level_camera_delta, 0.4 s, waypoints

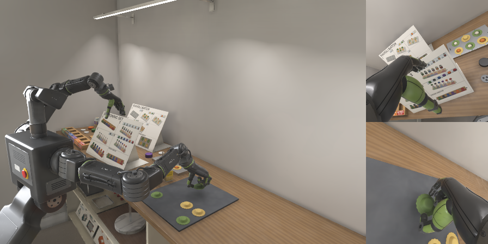R 92 600 1092, 1 100 0, 97 -1 24, 30, tips 15 16 108, 16 78 109, 6 44 65, -10 41 58, -22 41 53. L -367 327 1380, 0 100 0, -60 0 -80, 96, tips 15 12 123, 21 -106 124, 4 -106 125, -13 -107 122, -28 -104 102. Base. Camera 645, 1 25 97, 100 -3 0

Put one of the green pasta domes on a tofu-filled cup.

R488482596500500500485t500504499i501497499m500501499r500502499l500500500 L501501501500500500500 B500500500
